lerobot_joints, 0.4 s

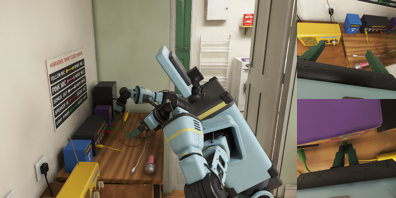R joints 105 58 -60 81 72 -80 18, 646 -447 57, 39 2 -92, 1 -100 -2, 12. L joints 105 77 -18 141 96 -85 -133, 399 274 310, 73 -34 -59, -36 -93 9, 110. Torso joints 308. Base. Camera 279 1220 725, 7 -95 -29, -100 -7 -1
{"right_j1.pos": 104.5, "right_j2.pos": 58.3, "right_j3.pos": -60.0, "right_j4.pos": 81.1, "right_j5.pos": 71.6, "right_j6.pos": -80.0, "right_j7.pos": 18.5, "right_grip.pos": 11, "left_j1.pos": 105.3, "left_j2.pos": 77.2, "left_j3.pos": -18.2, "left_j4.pos": 141.1, "left_j5.pos": 96.1, "left_j6.pos": -84.6, "left_j7.pos": -133.4, "left_grip.pos": 100, "t1.pos": 307.7, "forward.pos": 0.0, "left.pos": 0.0, "turn_left.pos": 0.0}

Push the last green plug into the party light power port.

{"right_j1.pos": 105.4, "right_j2.pos": 55.1, "right_j3.pos": -60.1, "right_j4.pos": 76.0, "right_j5.pos": 70.5, "right_j6.pos": -79.4, "right_j7.pos": 16.5, "right_grip.pos": 0, "left_j1.pos": 105.4, "left_j2.pos": 76.5, "left_j3.pos": -18.8, "left_j4.pos": 140.7, "left_j5.pos": 95.5, "left_j6.pos": -84.9, "left_j7.pos": -133.4, "left_grip.pos": 100, "t1.pos": 307.7, "forward.pos": -0.2, "left.pos": 0.0, "turn_left.pos": 0.0}
